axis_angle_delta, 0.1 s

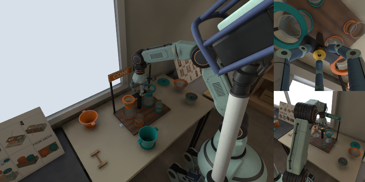R 498 148 178, 0 0 -100, -9 100 0, 42, tips 0 -29 146, 25 15 147, -25 14 147. Base. Camera -103 675 841, 59 -49 -64, -64 -77 0

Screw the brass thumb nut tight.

position: 0.0 0.0 0.0; rotation: -0.01 0.00 1.00 28.7; gripper: 4.3; thumb: 0.0 0.0 0.0; index: 0.1 0.0 0.0; middle: 0.0 0.0 0.0
base: 0.0 0.0 0.0
